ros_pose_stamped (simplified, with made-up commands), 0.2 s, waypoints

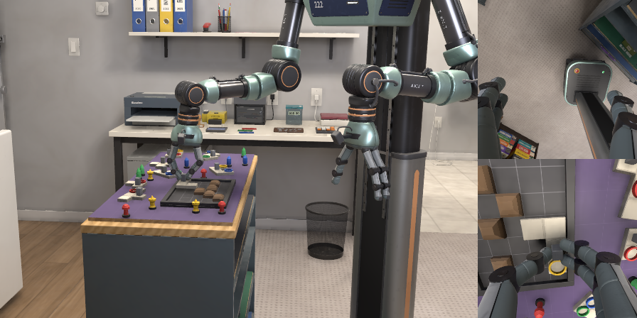R 460 -254 57, 8 -4 -100, 80 -60 9, 8, tips 0 -14 146, 12 11 147, -12 11 147. L 302 301 128, 0 0 -100, 0 -100 0, 126, tips 0 75 145, 12 -74 147, -12 -74 147. Base. Camera 1210 1248 464, -52 -83 -21, -85 53 1
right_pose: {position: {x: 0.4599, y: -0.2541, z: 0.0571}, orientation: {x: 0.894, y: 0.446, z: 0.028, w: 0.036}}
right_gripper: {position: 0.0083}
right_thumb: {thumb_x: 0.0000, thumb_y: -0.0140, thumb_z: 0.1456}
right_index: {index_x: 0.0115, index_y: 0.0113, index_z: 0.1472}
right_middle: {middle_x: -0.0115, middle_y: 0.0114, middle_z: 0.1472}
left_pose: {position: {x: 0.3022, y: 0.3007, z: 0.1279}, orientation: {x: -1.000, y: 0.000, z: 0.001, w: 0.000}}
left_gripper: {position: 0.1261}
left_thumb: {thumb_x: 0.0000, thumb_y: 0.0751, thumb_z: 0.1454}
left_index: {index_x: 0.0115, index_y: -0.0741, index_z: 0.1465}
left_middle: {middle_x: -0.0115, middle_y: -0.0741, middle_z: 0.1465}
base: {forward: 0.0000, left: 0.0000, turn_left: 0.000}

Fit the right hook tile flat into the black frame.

right_pose: {position: {x: 0.4616, y: -0.2547, z: 0.0518}, orientation: {x: 0.894, y: 0.446, z: 0.029, w: 0.036}}
right_gripper: {position: 0.0000}
right_thumb: {thumb_x: 0.0000, thumb_y: -0.0082, thumb_z: 0.1435}
right_index: {index_x: 0.0115, index_y: 0.0067, index_z: 0.1457}
right_middle: {middle_x: -0.0115, middle_y: 0.0068, middle_z: 0.1458}
left_pose: {position: {x: 0.3021, y: 0.3006, z: 0.1279}, orientation: {x: -1.000, y: 0.000, z: 0.001, w: 0.000}}
base: {forward: 0.0000, left: -0.0001, turn_left: 0.000}
